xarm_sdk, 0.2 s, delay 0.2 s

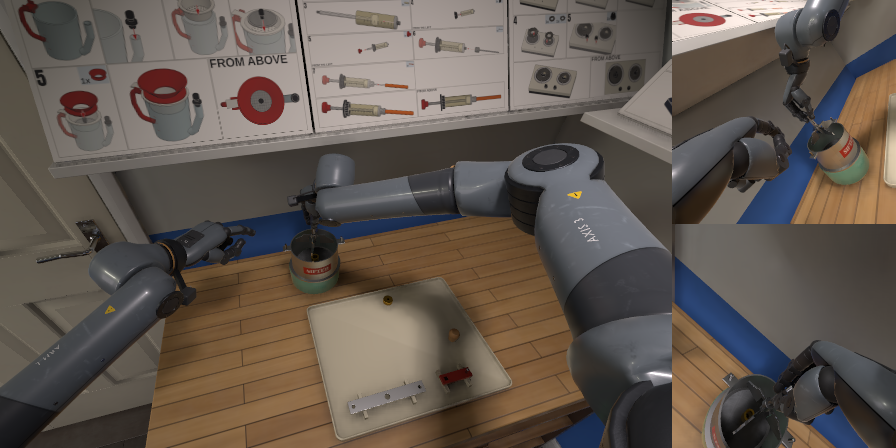R 740 -173 220, 0 2 -100, 100 5 0, 0, tips 17 39 123, 24 56 125, 6 49 123, -14 43 56. L 655 29 248, 31 -31 -90, -63 65 -43, 0, tips 35 -77 94, 29 -110 121, 6 -40 65, -13 -37 60. Base. Camera 149 -28 741, 71 -25 -66, -33 -94 0
right.set_servo_cartesian([739.7, -173.0, 219.8, -179.8, -1.1, 92.7])
right.set_gripper_position(0)
right.move_thumb(16.9, 38.9, 123.1)
right.move_index(24.3, 56.3, 125.0)
right.move_middle(5.6, 49.3, 123.3)
right.move_ring(-13.5, 42.6, 56.1)
left.set_servo_cartesian([655.3, 29.1, 248.3, -154.4, 0.4, -135.8])
left.set_gripper_position(0)
left.move_thumb(35.0, -77.1, 94.1)
left.move_index(29.5, -109.6, 120.8)
left.move_middle(5.6, -40.4, 64.5)
left.move_ring(-13.0, -37.3, 59.5)
base.move(0.0, 0.0, 0.0)

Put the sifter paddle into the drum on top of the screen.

right.set_servo_cartesian([740.3, -174.7, 217.3, -180.2, -1.4, 92.7])
right.move_thumb(19.4, 47.7, 120.1)
right.move_index(23.3, 46.3, 121.0)
right.move_middle(5.6, 49.4, 123.7)
right.move_ring(-13.4, 42.6, 56.0)
left.set_servo_cartesian([655.2, 29.2, 248.4, -154.4, 0.4, -135.8])
left.move_thumb(35.3, -77.3, 94.5)
left.move_index(29.8, -109.5, 120.8)
left.move_middle(5.6, -40.2, 64.6)
left.move_ring(-12.8, -37.5, 59.8)
